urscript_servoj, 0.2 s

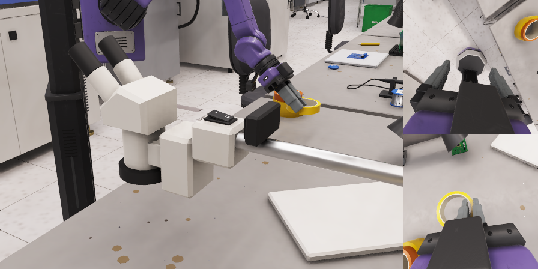R joints 138 -7 -12 123 42 31 -13, 503 -409 105, 49 -54 -68, -74 -67 1, 13. L joints 158 5 31 101 4 -75 56, 462 85 287, 0 0 -100, 0 -100 0, 94. Torso joints 685. Camera -23 -1446 482, 22 90 -38, 97 -24 0
servoj([2.4015, -0.1171, -0.2022, 2.1426, 0.7296, 0.5440, -0.2339]) # right
rq_move(220) # right
servoj([2.7597, 0.0913, 0.5359, 1.7585, 0.0677, -1.3089, 0.9813]) # left
rq_move(0) # left
set_torso([0.685])

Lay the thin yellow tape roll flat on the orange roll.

servoj([2.4282, -0.2076, -0.0776, 2.1111, 0.8702, 0.5295, -0.3362]) # right
rq_move(255) # right
servoj([2.7606, 0.0911, 0.5368, 1.7587, 0.0684, -1.3091, 0.9820]) # left
